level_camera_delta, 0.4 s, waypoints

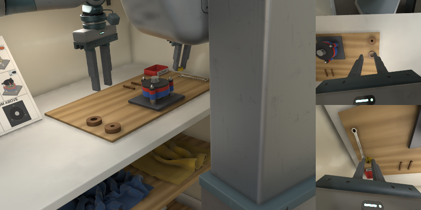R 57 424 1384, -17 93 32, -88 0 -48, 25. L -186 347 1006, -1 100 1, -56 0 -83, 40. Base. Camera 486, -3 39 92, 100 7 0

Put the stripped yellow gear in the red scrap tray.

R416498574501463501494 L500500500 B500500500
